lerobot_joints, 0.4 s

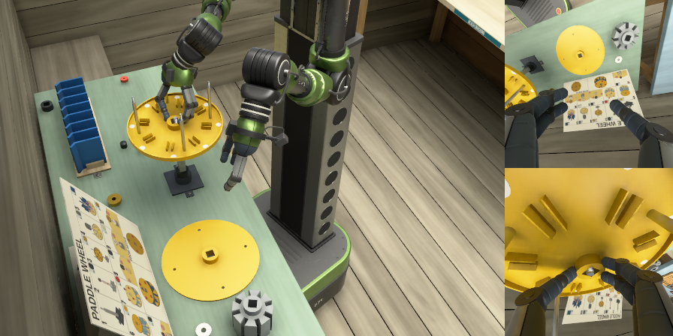R joints -45 -26 127 -41 -89 -63, 347 -71 251, 39 29 -88, -44 89 10, 32, tips 0 -25 145, 12 26 146, -12 24 146. L joints 16 -7 139 -8 -89 -141, 445 299 393, 26 -22 -94, 64 77 0, 60, tips 0 39 145, 12 -38 147, -12 -38 147. Torso joints 816. Base. Camera 932 955 1230, -45 -54 -71, -76 65 -1
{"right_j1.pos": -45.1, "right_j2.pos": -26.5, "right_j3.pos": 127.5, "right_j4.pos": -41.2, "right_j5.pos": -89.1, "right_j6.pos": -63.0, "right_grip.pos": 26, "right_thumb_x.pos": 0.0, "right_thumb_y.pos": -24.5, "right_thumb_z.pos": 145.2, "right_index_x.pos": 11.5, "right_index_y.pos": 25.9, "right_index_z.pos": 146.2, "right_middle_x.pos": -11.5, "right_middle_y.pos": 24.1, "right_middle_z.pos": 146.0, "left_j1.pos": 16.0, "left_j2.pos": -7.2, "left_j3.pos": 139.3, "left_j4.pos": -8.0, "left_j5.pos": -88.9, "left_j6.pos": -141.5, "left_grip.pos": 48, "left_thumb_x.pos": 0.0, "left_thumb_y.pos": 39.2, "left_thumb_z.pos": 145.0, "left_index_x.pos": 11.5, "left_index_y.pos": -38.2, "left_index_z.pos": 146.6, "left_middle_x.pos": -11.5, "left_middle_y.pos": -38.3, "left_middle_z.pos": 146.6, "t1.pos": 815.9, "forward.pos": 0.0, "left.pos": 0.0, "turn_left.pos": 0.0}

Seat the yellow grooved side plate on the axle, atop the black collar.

{"right_j1.pos": -45.1, "right_j2.pos": -26.5, "right_j3.pos": 122.4, "right_j4.pos": -41.3, "right_j5.pos": -85.1, "right_j6.pos": -59.6, "right_grip.pos": 10, "right_thumb_x.pos": 0.0, "right_thumb_y.pos": -9.5, "right_thumb_z.pos": 140.2, "right_index_x.pos": 11.5, "right_index_y.pos": 15.3, "right_index_z.pos": 143.3, "right_middle_x.pos": -11.5, "right_middle_y.pos": 6.3, "right_middle_z.pos": 139.8, "left_j1.pos": 16.1, "left_j2.pos": -7.2, "left_j3.pos": 139.3, "left_j4.pos": -7.9, "left_j5.pos": -88.8, "left_j6.pos": -141.5, "left_grip.pos": 48, "left_thumb_x.pos": 0.0, "left_thumb_y.pos": 39.4, "left_thumb_z.pos": 145.0, "left_index_x.pos": 11.5, "left_index_y.pos": -38.4, "left_index_z.pos": 146.5, "left_middle_x.pos": -11.5, "left_middle_y.pos": -38.4, "left_middle_z.pos": 146.5, "t1.pos": 816.0, "forward.pos": 0.0, "left.pos": 0.0, "turn_left.pos": 0.0}
